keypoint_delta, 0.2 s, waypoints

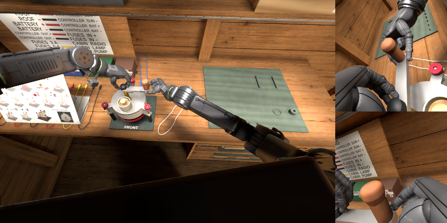R -91 516 411, -86 50 3, 4 0 100, 9, tips 13 24 104, 13 54 105, 5 38 52, -9 36 47, -18 35 43. L -195 496 414, -2 100 -1, -87 -2 -48, 23, tips 14 -22 105, 20 -57 106, 5 -58 105, -8 -33 49, -18 -34 44. Base. Camera 1569, 0 87 50, 100 0 0

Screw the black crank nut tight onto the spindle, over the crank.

R502501501499498509499498490t504530487i506469485m500500500r500500500l500500500 L500499499516500492490499509t500500500i500500500m500501500r500499499l500499498 B500500500
